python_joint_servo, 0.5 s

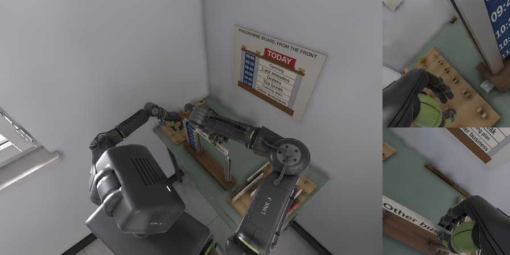R joints 113 5 -95 94 86 -94 108, 441 55 252, -16 6 -99, 92 -35 -17, 1, tips 15 38 125, 25 54 126, 7 55 125, -10 42 56, -22 42 51. L joints 44 61 -41 83 81 -59 -21, 542 380 67, 0 0 -100, -86 50 0, 16, tips 15 -31 124, 23 -62 126, 6 -62 126, -10 -40 66, -21 -39 59. Torso joints 351. Base. Camera -9 -232 939, 50 46 -73, 57 -81 -12
right.servo_j([1.965, 0.089, -1.664, 1.645, 1.503, -1.640, 1.888])
right.gripper.move(0.001)
right.move_thumb(0.015, 0.038, 0.125)
right.move_index(0.025, 0.054, 0.126)
right.move_middle(0.007, 0.055, 0.125)
right.move_ring(-0.010, 0.042, 0.056)
right.move_little(-0.022, 0.042, 0.051)
left.servo_j([0.774, 1.059, -0.719, 1.454, 1.411, -1.028, -0.359])
left.gripper.move(0.016)
left.move_thumb(0.015, -0.031, 0.124)
left.move_index(0.023, -0.062, 0.126)
left.move_middle(0.006, -0.062, 0.126)
left.move_ring(-0.010, -0.040, 0.066)
left.move_little(-0.021, -0.039, 0.059)
torso.move(0.351)
base.move(0.000, 0.000, 0.000)

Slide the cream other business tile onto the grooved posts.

right.servo_j([1.939, 0.089, -1.666, 1.623, 1.518, -1.640, 1.919])
right.gripper.move(0.000)
right.move_thumb(0.017, 0.050, 0.121)
right.move_index(0.022, 0.047, 0.124)
right.move_middle(0.006, 0.049, 0.122)
left.gripper.move(0.017)
left.move_middle(0.006, -0.063, 0.126)
